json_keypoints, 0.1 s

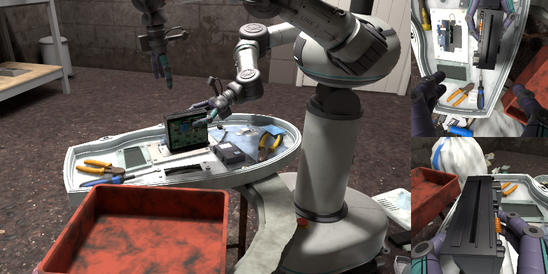R 370 212 625, 77 52 -38, 56 -83 0, 29, tips 0 -22 95, 8 19 96, -8 18 96. L 427 230 728, -10 -5 -99, -50 87 0, 68, tips 0 40 96, 8 -39 97, -8 -39 97. Camera 238 930 940, 12 -89 -44, -99 -14 0
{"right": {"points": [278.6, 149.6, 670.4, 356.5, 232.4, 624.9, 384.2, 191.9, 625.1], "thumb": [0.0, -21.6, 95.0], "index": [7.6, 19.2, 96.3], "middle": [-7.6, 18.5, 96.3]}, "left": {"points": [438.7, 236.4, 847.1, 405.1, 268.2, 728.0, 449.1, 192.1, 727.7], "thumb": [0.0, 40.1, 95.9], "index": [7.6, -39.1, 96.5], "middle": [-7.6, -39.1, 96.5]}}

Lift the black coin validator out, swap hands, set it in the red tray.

{"right": {"points": [283.6, 142.1, 697.8, 361.4, 223.2, 652.5, 382.4, 195.7, 652.6], "thumb": [0.0, 11.5, 75.8], "index": [7.6, -11.7, 80.3], "middle": [-7.6, -12.4, 79.5]}, "left": {"points": [438.6, 236.3, 847.2, 405.1, 268.0, 728.1, 449.0, 192.2, 727.7], "thumb": [0.0, 40.2, 95.9], "index": [7.6, -39.3, 96.5], "middle": [-7.6, -39.3, 96.5]}}
